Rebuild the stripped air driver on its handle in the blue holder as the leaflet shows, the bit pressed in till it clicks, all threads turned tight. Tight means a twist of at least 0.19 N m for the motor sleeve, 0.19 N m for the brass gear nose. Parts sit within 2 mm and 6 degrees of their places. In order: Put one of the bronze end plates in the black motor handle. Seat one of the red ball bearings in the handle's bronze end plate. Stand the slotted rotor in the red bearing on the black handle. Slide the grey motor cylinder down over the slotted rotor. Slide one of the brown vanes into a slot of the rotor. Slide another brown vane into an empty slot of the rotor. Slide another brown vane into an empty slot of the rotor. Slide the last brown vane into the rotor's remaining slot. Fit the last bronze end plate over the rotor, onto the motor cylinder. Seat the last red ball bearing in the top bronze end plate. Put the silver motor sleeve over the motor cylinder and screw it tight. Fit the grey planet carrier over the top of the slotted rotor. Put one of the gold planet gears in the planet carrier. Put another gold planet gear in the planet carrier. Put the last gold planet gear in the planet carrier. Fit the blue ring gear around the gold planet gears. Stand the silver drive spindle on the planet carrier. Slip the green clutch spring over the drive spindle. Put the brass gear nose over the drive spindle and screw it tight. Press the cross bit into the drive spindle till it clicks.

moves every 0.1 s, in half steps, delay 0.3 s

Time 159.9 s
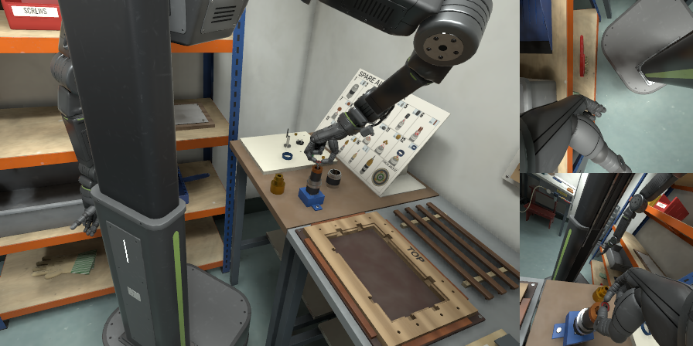C533 R551610437495599487402497521004t515526591i515549592m505537556r492535550l482534546e579514390 L381686435465558427488419442080t513510603i518411604m503410605r489410602l476412586e395568450

R497506501
hold
R498502499
hold
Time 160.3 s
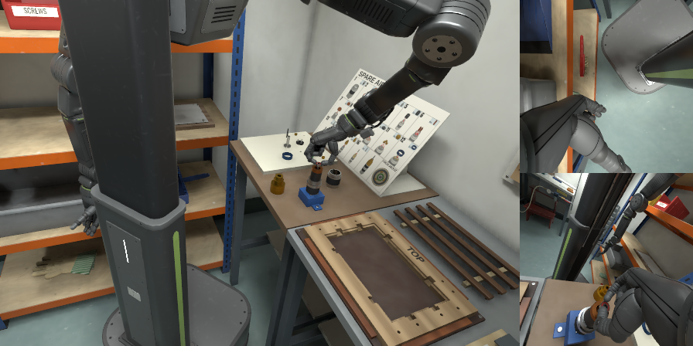C533 R551611437495599487402497521004t515526591i515549592m505537556r492535550l482534546e579515391 L381686435465558427488419442080t513510603i518411604m503410605r489410602l476412586e395568450

R498500499
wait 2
R497502501
R497506501
R497508501
R498510499
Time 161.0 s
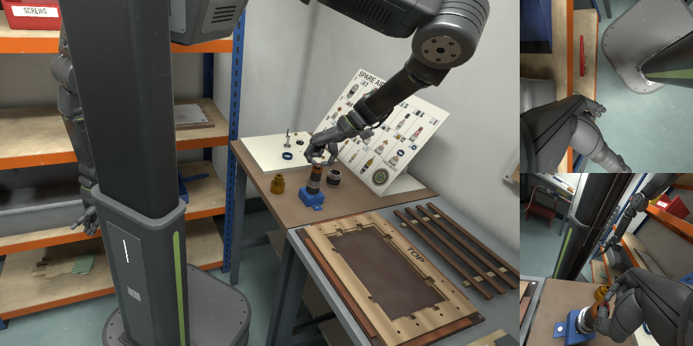C533 R551612436495599487402498521004t515526591i515549592m505537556r492535550l482534546e579515391 L381686435465558427488419442080t513510603i518411604m503410605r489410602l476412586e395568450

R498508499
R498506499
R497504501
hold
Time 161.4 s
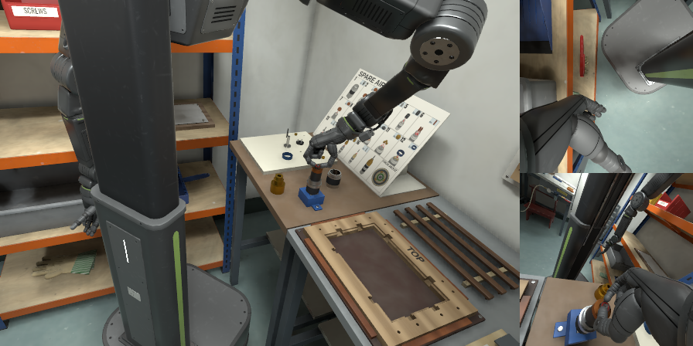C533 R551613437495599487402497521004t515526591i515549592m505537556r492535550l482534546e579516392 L381686435465558427488419442080t513510603i518411604m503410605r489410602l476412586e395568450

hold
hold
Rt500502499m500500501
Rt500501500i500499500
Rt500499500i500501500m500500499
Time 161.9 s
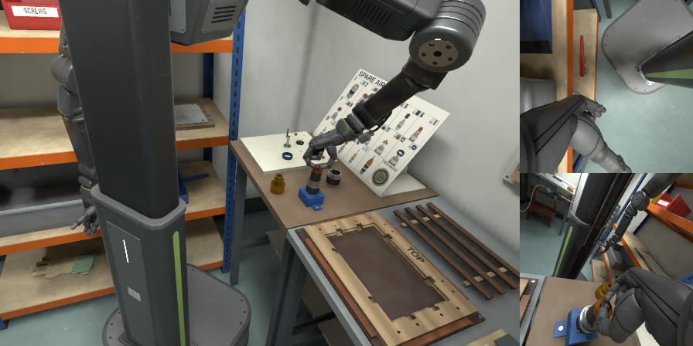C533 R550614437495599487402497521004t515526591i515549592m505537556r492535550l482534546e579517392 L381686435465558427488419442080t513510603i518411604m503410605r489410602l476412586e395568450

Rt500498500i500502500m500500499
Rt500497500i500503500
Rt500497500i500504500m500500501
Ri499506500m500500503r500500502l500500501
Rt499500500m500500505l500499503
